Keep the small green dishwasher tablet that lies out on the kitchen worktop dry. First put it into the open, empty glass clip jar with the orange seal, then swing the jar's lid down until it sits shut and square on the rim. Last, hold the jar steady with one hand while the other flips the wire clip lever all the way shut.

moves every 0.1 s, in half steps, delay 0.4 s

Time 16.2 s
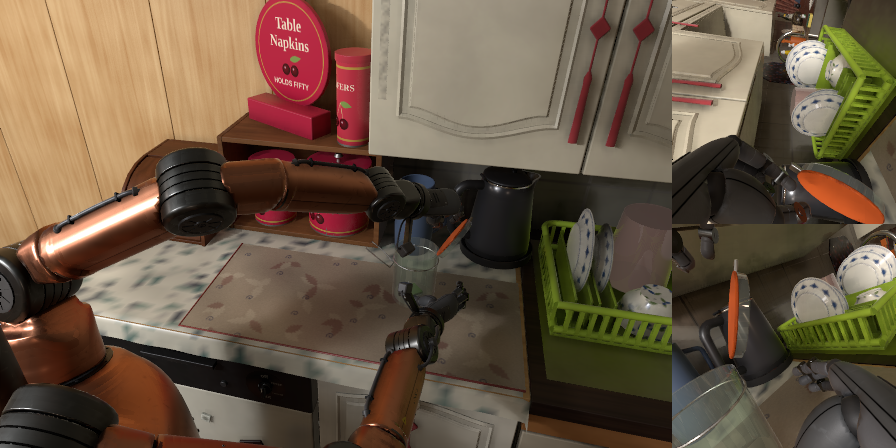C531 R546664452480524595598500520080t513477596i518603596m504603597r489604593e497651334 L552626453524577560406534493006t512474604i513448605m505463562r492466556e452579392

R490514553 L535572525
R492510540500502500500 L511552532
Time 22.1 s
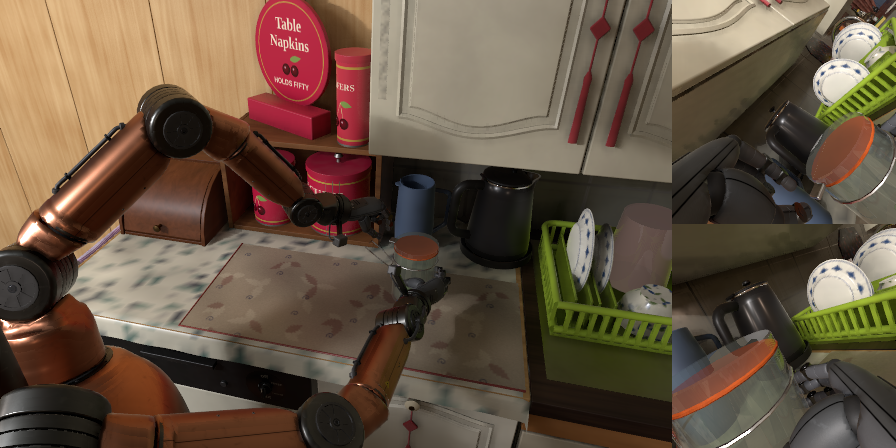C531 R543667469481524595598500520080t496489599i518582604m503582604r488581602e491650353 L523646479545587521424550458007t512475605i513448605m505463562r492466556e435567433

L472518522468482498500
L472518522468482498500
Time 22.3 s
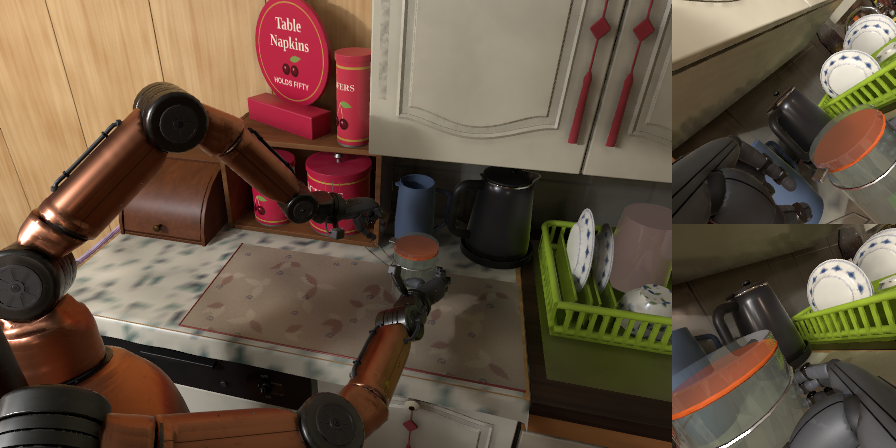C531 R543667469481524595598500520080t496489599i518582604m503582604r488581602e491650353 L520647481545588512428544447007t512475605i513448605m505463562r492466556e432566437

L475520521468482498500
L477522520466484497500
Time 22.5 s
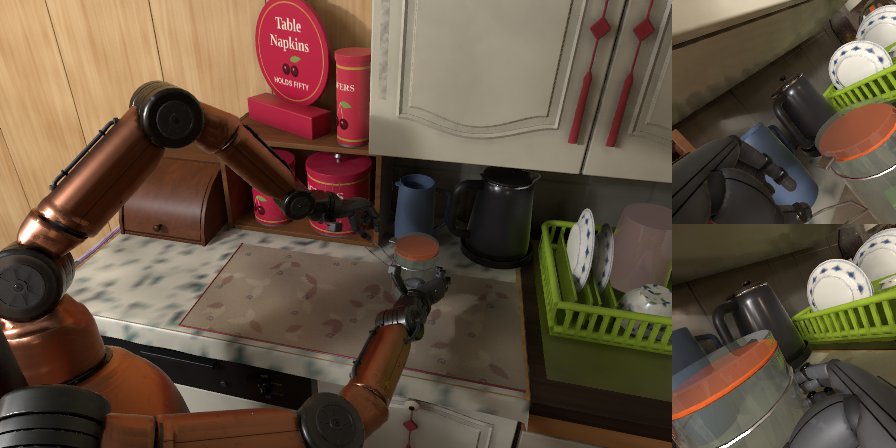C531 R543667469481524595598500520080t496489599i518582604m503582604r488581602e491650353 L517649483545589504432538438007t512475605i513448605m505463562r492466556e430567441

L481524517465484495500
L487530514467484491500
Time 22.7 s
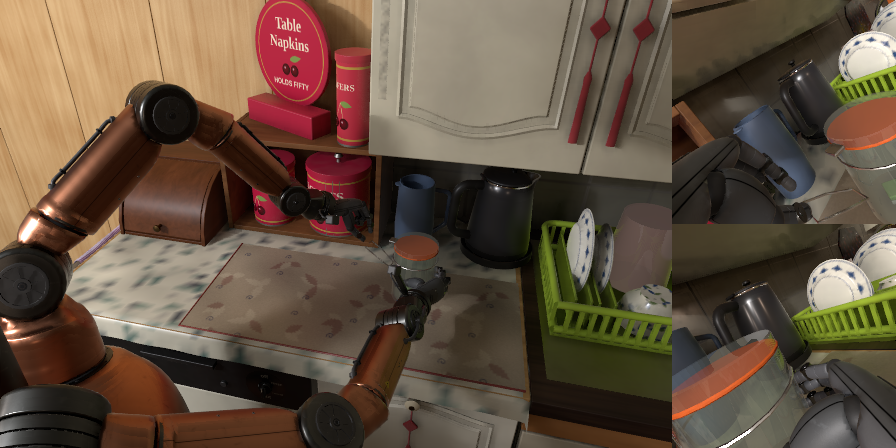C531 R543667469481524595598500520080t496489599i518582604m503582604r488581602e491650353 L514651485546589496437530429007t512475605i513448605m505463562r492466556e427567444

L498538504468488487500
L519546492473494483500
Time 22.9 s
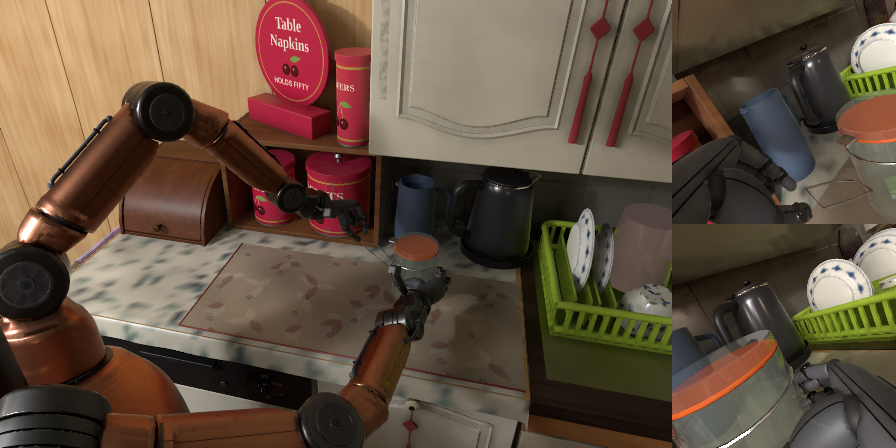C531 R543667469481524595598500520080t496489599i518582604m503582604r488581602e491650353 L511653487547587489442521422007t512475605i513448605m505463562r492466556e424568448

L536550484480496477500
L538546480486498478500
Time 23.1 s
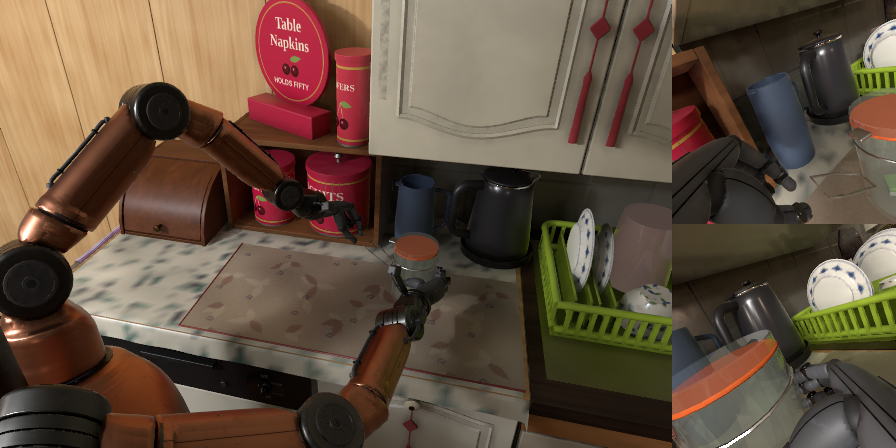C531 R543667469481524595598500520080t496489599i518582604m503582604r488581602e491650353 L509655489551583479448510415007t512475605i513448605m505463562r492466556e419572456

L530534483490500484500
L515518492495500491500
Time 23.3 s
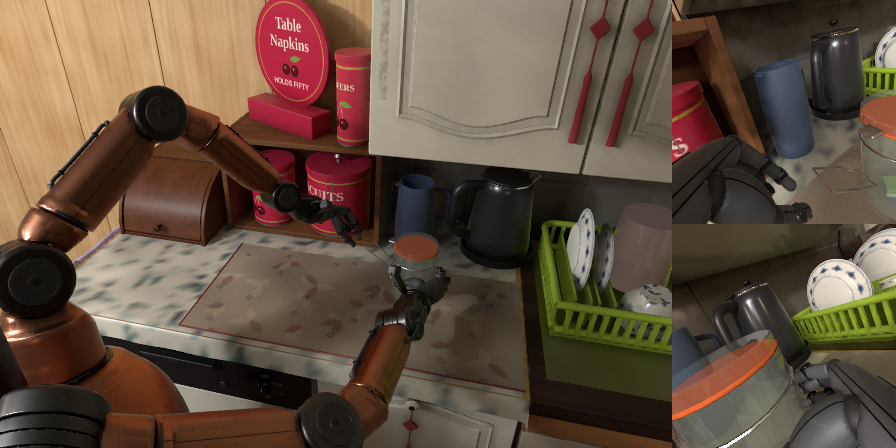C531 R543667469481524595598500520080t496489599i518582604m503582604r488581602e491650353 L509658489555579473452504413007t512475605i513448605m505463562r492466556e418575458

L504506497
hold
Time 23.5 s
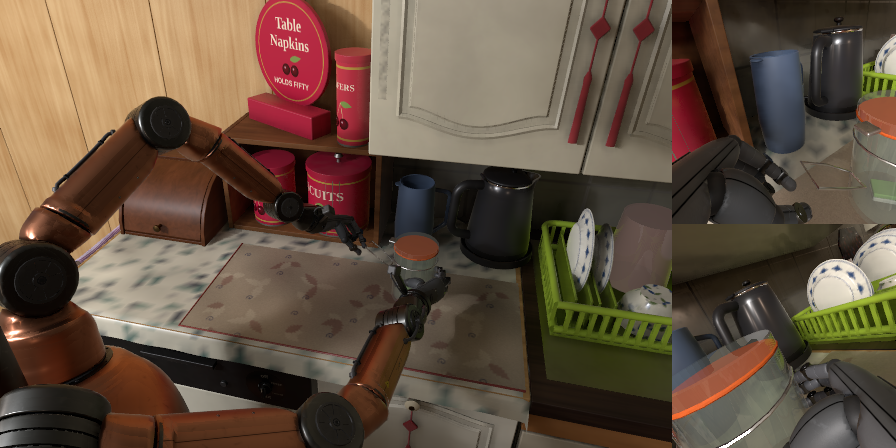C531 R543667469481524595598500519080t496489599i518582604m503582604r488581602e491650353 L513663487561572468453500412007t512475605i513448605m505463562r492466556e418582463

hold
L506486496500502500500
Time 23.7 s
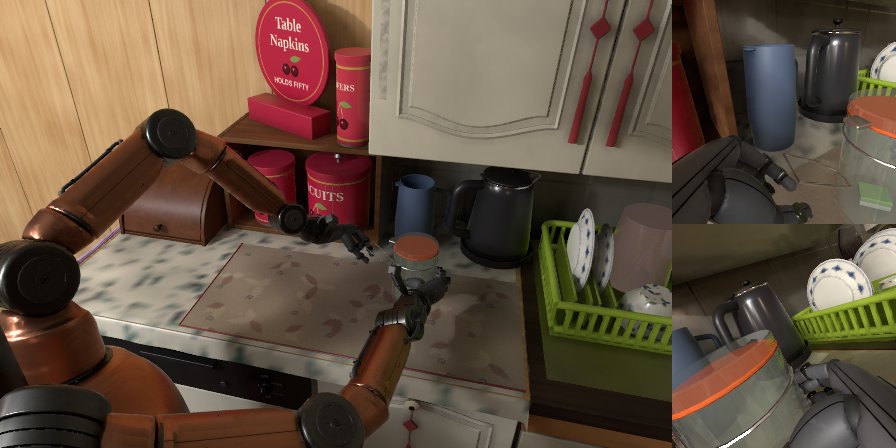C531 R543667469481524595598500520080t496489599i518582604m503582604r488581602e491650353 L517667486566567465453500412007t512475605i513448605m505463562r492466556e418588466

L512470493501504503500
L518462491504502511500
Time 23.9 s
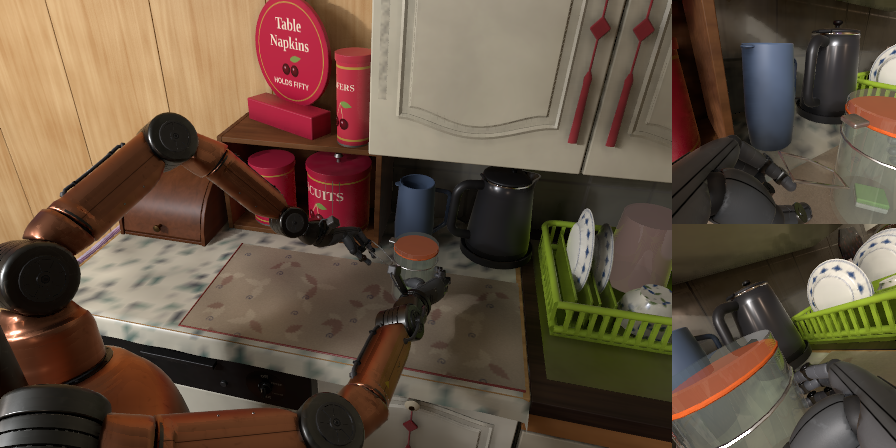C531 R543667469481524595598500520080t496489599i518582604m503582604r488581602e491650353 L517667485567566465453500412007t512475605i513448605m505463562r492466556e418589466

L520464490509500518500
L524468487512500521500
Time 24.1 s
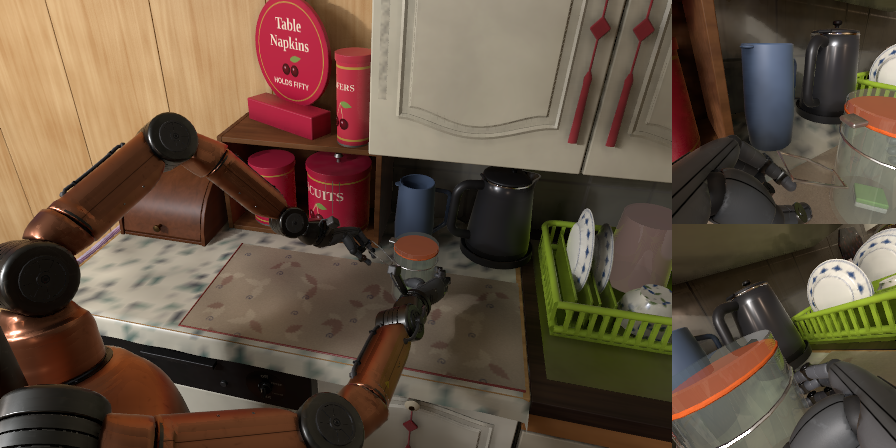C531 R543667469481524595598500520080t496489599i518582604m503582604r488581602e491650353 L517667485567566465453500412007t512475605i513448605m505463562r492466556e418589466

L524474487514500522500
L524482487513500519500
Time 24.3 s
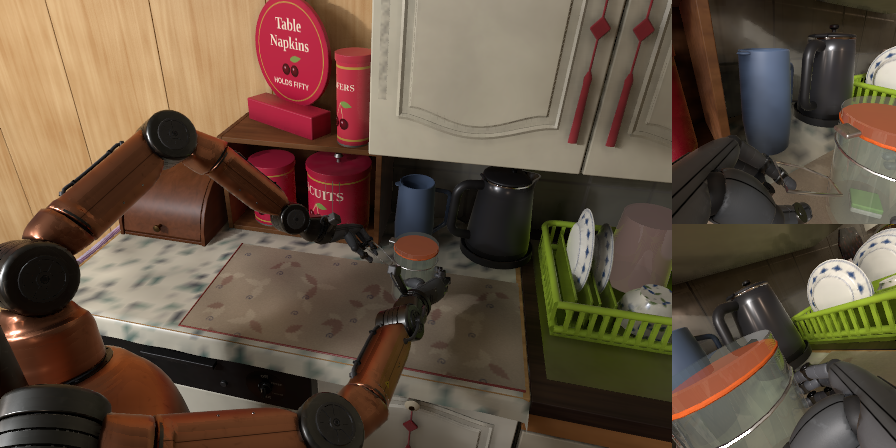C531 R543667469481524595598500520080t496489599i518582604m503582604r488581602e492650353 L519663484565567464452500412007t512475605i513447605m505463562r492466556e420585463

L521486488510500516500
L518492491507500512500
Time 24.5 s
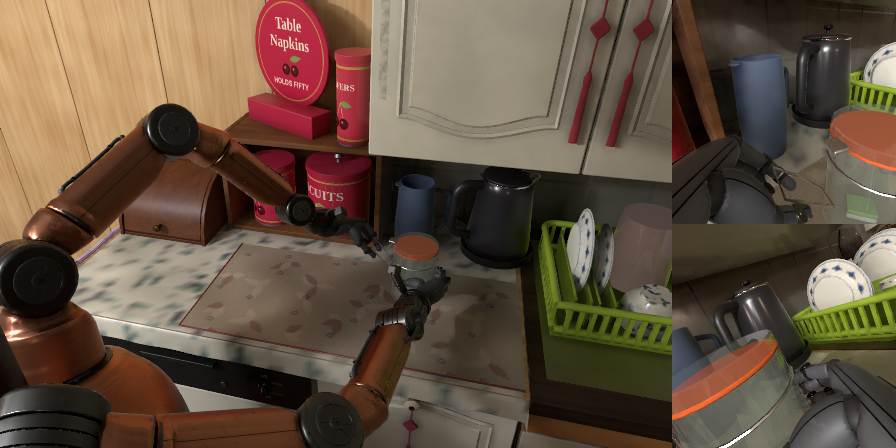C531 R543667469481524595598500520080t496489599i518582604m503582604r488581602e492650353 L521659483560573467452500412007t512475605i513447605m505463562r492466556e425579456

L515494492506500512500
L509498495
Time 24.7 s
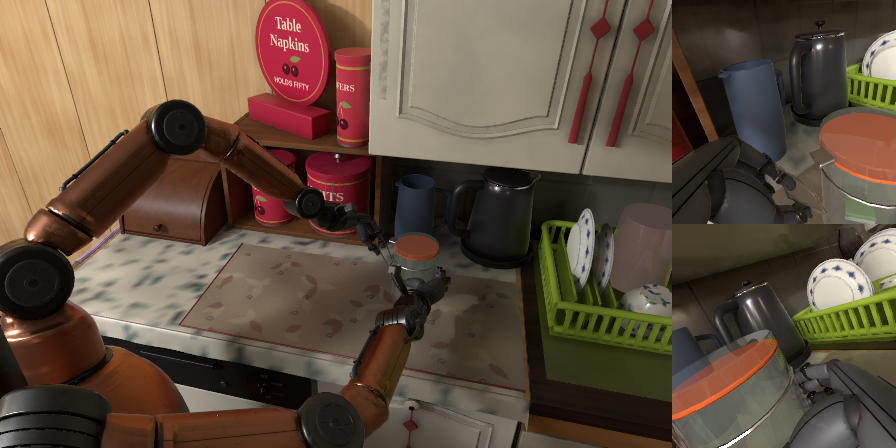C531 R543667469481524595598500520080t496489599i518582604m503582604r488581602e492650353 L523658482555578469452500412007t512475605i513447605m505463562r492466556e428577453

L505500498i500499500
L499504502502500501500
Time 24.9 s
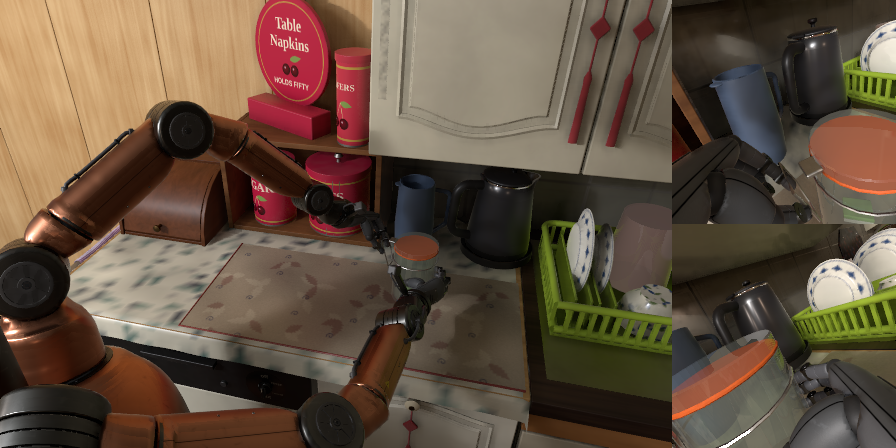C531 R543667469481524595598500520080t496489599i518582604m503582604r488581602e491650353 L525656481549583473452500412007t512475605i513447605m505463562r492466556e434575444

hold
hold
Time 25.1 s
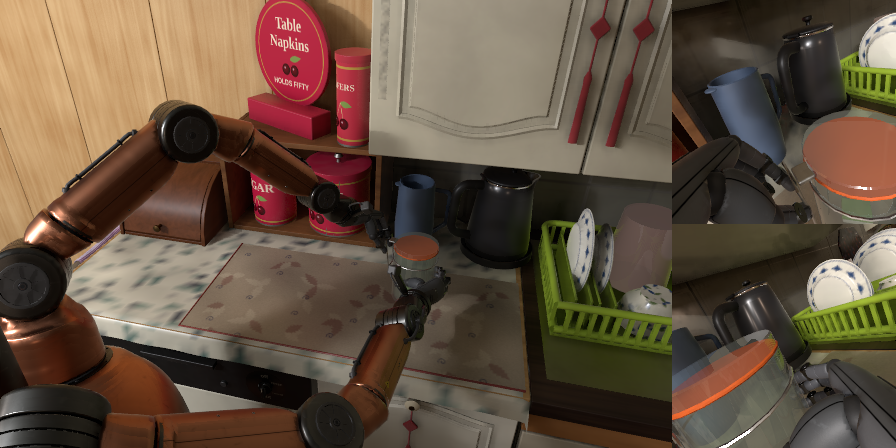C531 R543667469481524595598500519080t496489599i518582604m503582604r488581602e491651353 L526656480547585474452499412007t512475605i513448605m505463562r492466556e436575443

hold
hold
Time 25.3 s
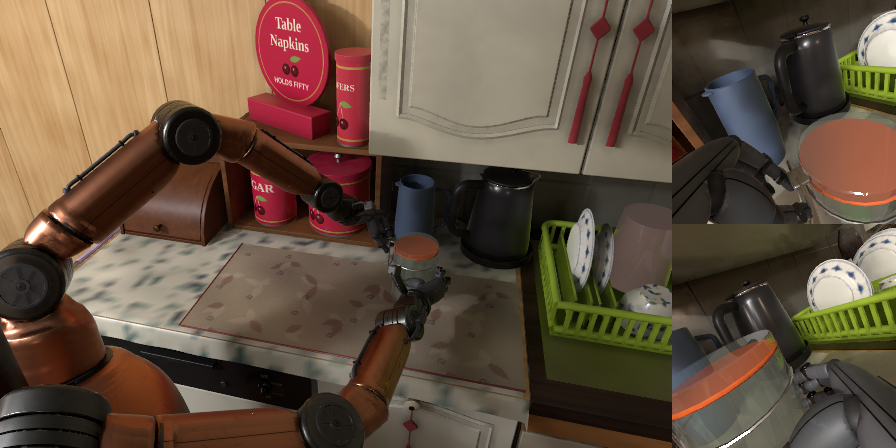C531 R543667469481524595598500519080t496489599i518582604m503582604r488581602e491651353 L527655480546585474452499412007t512475605i513447605m505463562r492466556e436575442

hold
L499504502
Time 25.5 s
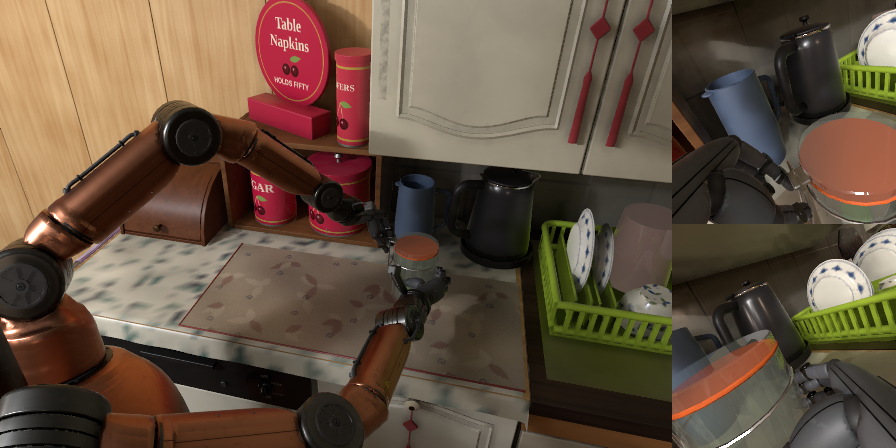C531 R543667469481524595598500519080t496489599i518582604m503582604r488581602e491651353 L527655480546585475452500412007t512475605i513447605m505463562r492466556e436575441

hold
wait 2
Rt498508501i500495501m500495500r500495501 Lt500512500i500488500
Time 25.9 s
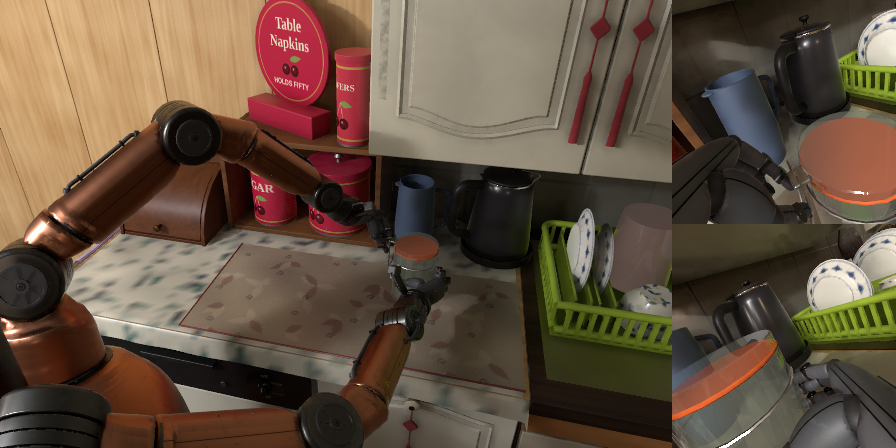C531 R543667469481524595598500519080t496489599i518582604m503582604r488581602e491651353 L527656480546585475452500412007t512475605i513447605m505463562r492466556e436575441

Rt500499500i500499500m500499500r500500501 Lt500522500i499478500
Rt500498499i500502500m500502500r500502500 Li500480500
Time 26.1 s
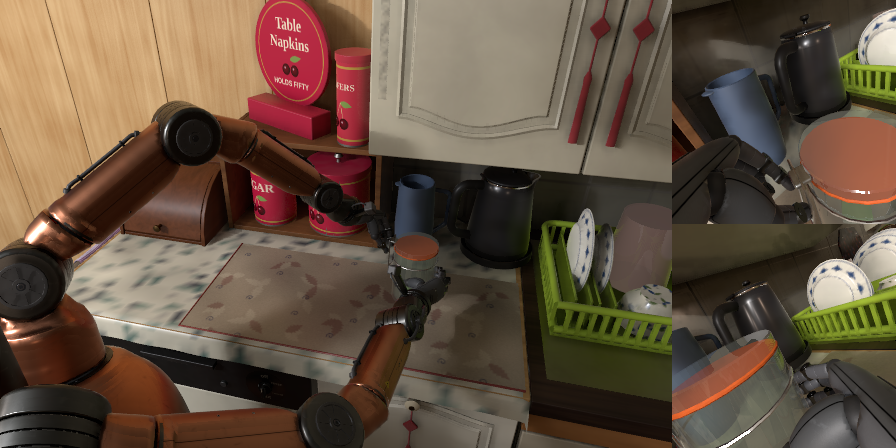C531 R543667469481524595598500519080t496489599i518582604m503582604r488581602e491651353 L527656480546585475452500412007t512475605i513447605m505463562r492466556e436575442

Rt500495497i500504500m500504500r500504500
Rt501493497i500510498m500513497r500513496
Rt507485495i499523489m500525488r501522490
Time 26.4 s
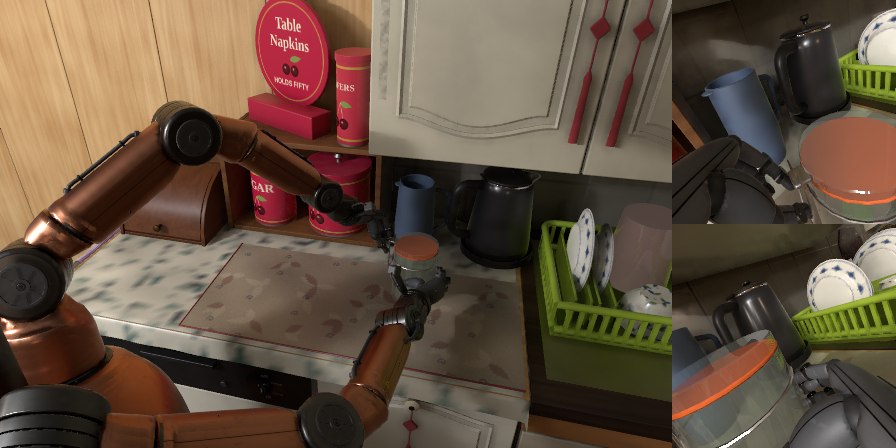C531 R543667469481524595598500519080t496489599i518582604m503582604r488581602e491651353 L527656480546585475452500412010t512476605i513445605m505463562r492466556e436575442

Rt511485493i499523486m500521489r501523488 Li500499500
Rt512490494r501515491
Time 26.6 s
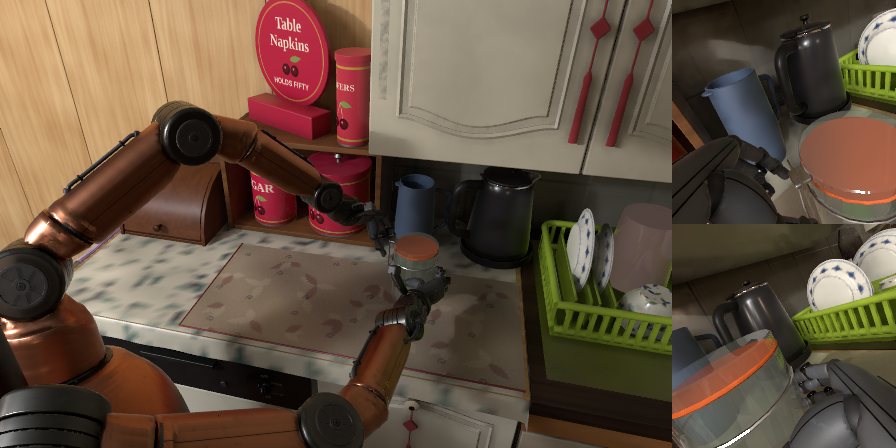C531 R543667469481524595598500519080t497487598i519583604m503583604r488582602e491651353 L527656480546585475452500412033t512491605i512429606m505463562r492466556e436575442

Rt508494495m501507495r501508494
Rt504498497r500504496
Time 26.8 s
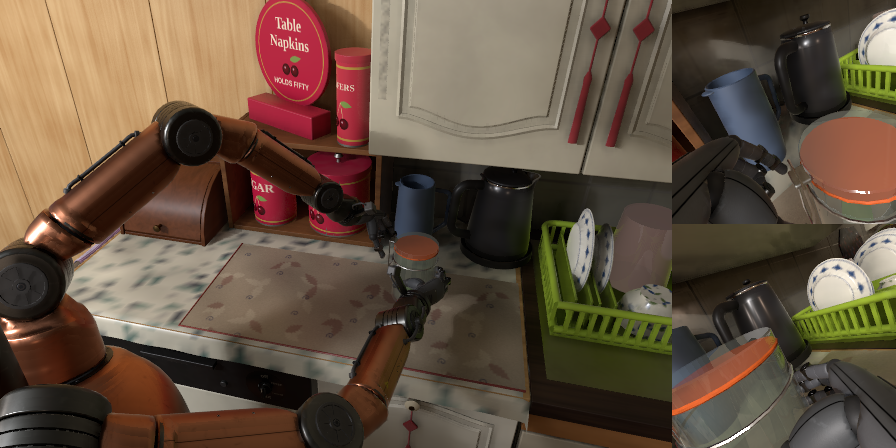C531 R543668469481524595598500520080t497484596i519587604m503587604r488587602e491651353 L527656480546585475452500412039t512496605i513425605m505463562r492466556e436575442

R502496486t502499499 L487498505
R508488460t502499499r500501499 L465490517
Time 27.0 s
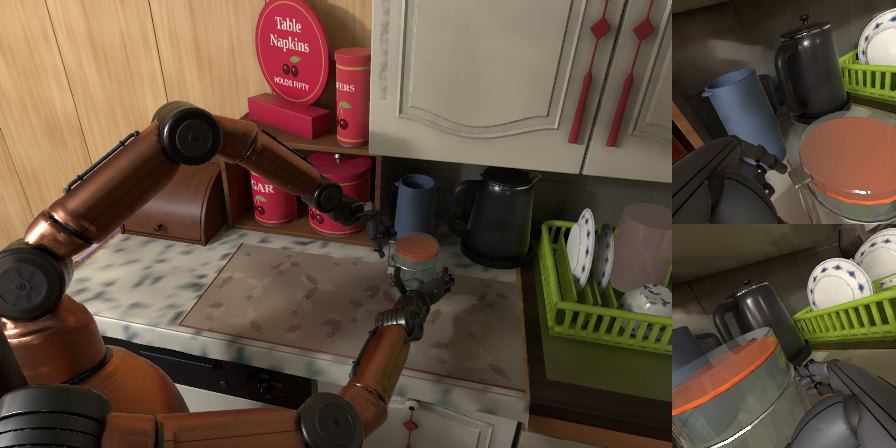C531 R543668469481524595598500520080t503475595i518603596m503604595r489602594e491651353 L527656480546585475452500412040t512497605i513425605m505463562r492466556e436575442

R513476435 L448472522
R514462423 L440452516
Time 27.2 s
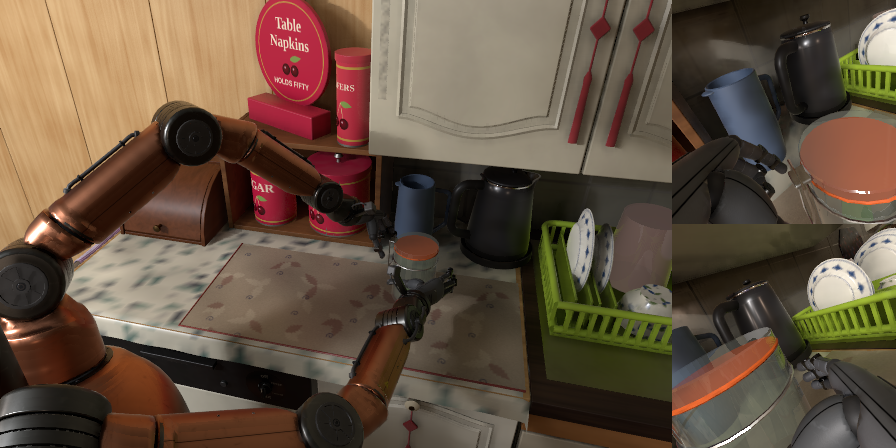C531 R543668469481524595598500520080t509470590i518610590m503608592r489609590e491651353 L527656480546585475452500412040t512497605i513425605m505463562r492466556e436575442

R516450419t501500500e533466412 L439438507
R516444424 L443434499
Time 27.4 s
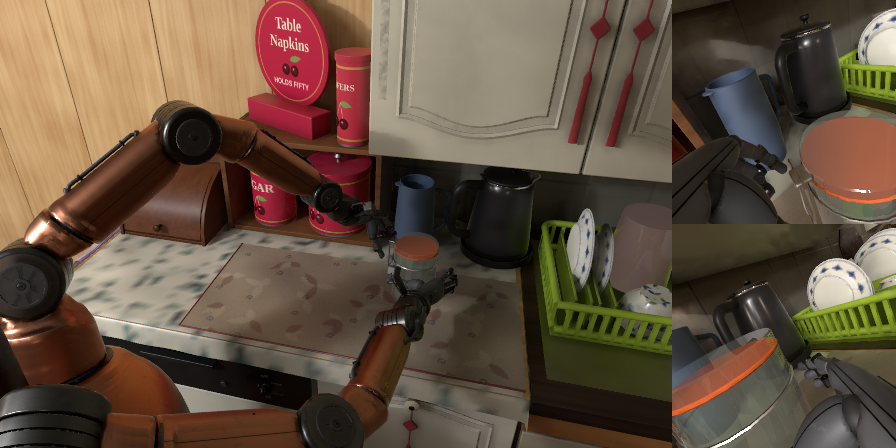C531 R543667468481524595598500520080t511469589i518610590m504611591r489611588e492651352 L526656481546585475452500412040t512497605i513425605m505463562r492466556e436575442

R514448438 L453442497
R507460457 L466458497
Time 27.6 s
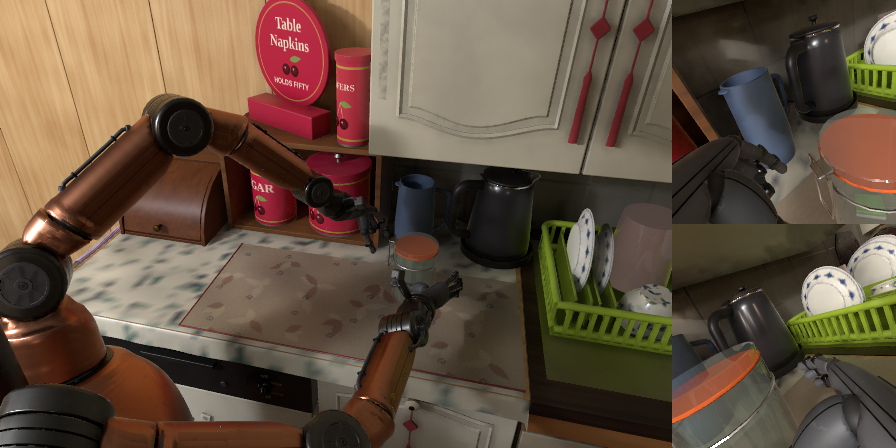C531 R545665462481524595598500519080t512469589i518610590m504611591r489611588e494651345 L520653483546585475452500412040t512497605i513425605m505463562r492466556e431571444

R505476476 L480476500
R502492490 L491492500
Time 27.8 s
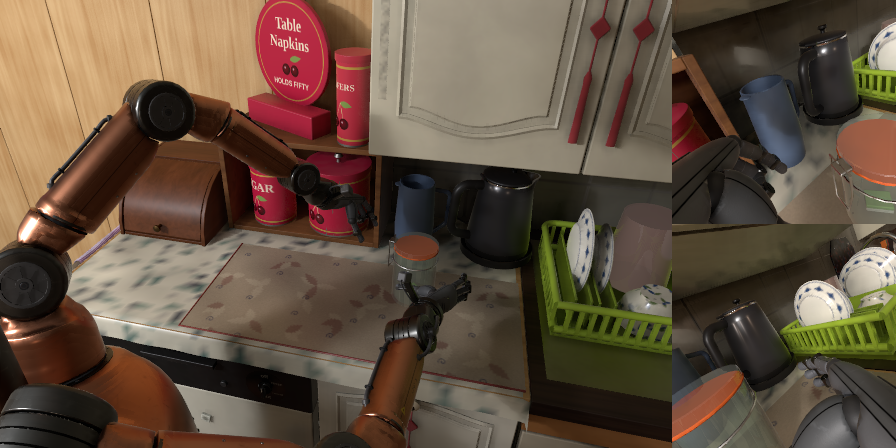C531 R546659453481524595598500519080t512469589i518610590m504611591r489611588e497649335 L514646484546585475452500412040t512497605i513425605m505463562r492466556e424565445

hold
hold
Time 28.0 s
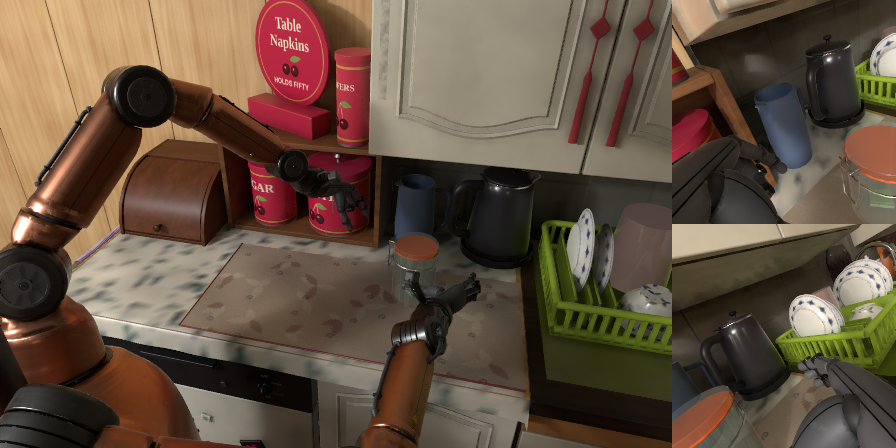C531 R548653446481524595598500519080t513469589i518610590m504611591r489611588e500644328 L509639484546585475452501412040t512497605i513425605m505463562r492466556e418559444

hold
hold
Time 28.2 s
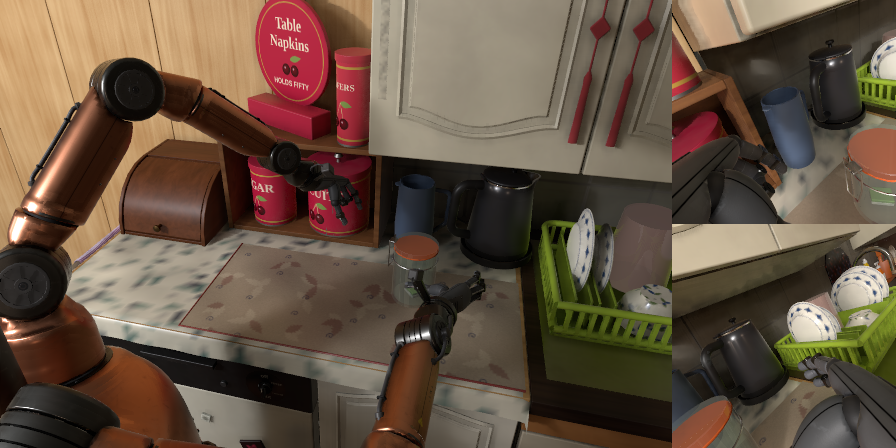C531 R548650443481525595598500519080t513469589i518610590m504611591r489611588e501642324 L506636483546585475452500412040t512497605i513425605m505463562r492466556e415557443

hold
L500500500
